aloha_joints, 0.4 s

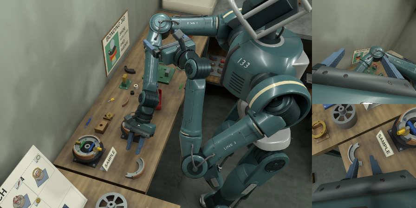R joints 93 8 -123 89 -115 28 48, 497 87 892, 33 46 -82, 81 -58 0, 33. L joints 54 11 -28 134 -126 71 19, 376 -55 1298, 40 -91 -7, -92 -40 2, 110. Torso joints 442. Base. Camera 492 860 1888, -8 -71 -70, -99 10 0
[0.934, 0.190, -0.490, 2.331, -2.198, 1.247, 0.330, 1.00, 1.631, 0.133, -2.153, 1.552, -2.012, 0.497, 0.831, 0.30, 0.442, 0.000, 0.000, 0.000]

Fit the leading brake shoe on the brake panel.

[0.934, 0.190, -0.490, 2.331, -2.198, 1.247, 0.330, 1.00, 1.519, 0.002, -2.043, 1.495, -2.249, 0.802, 1.282, 0.30, 0.442, 0.000, 0.000, 0.000]
